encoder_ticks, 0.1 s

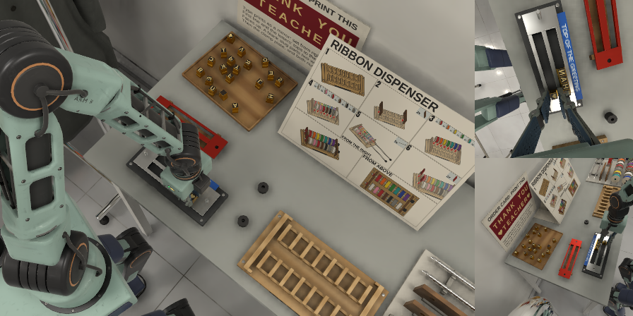R joints -44 23 -40 142 38 24 46, 324 38 50, 1 0 -100, 96 26 1, 18. Torso joints 364. Camera 171 -299 1129, 25 30 -92, 81 -59 3
1548,2314,1598,3666,2486,2318,2566,18,364

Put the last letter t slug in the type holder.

1539,2308,1588,3666,2476,2324,2575,18,364
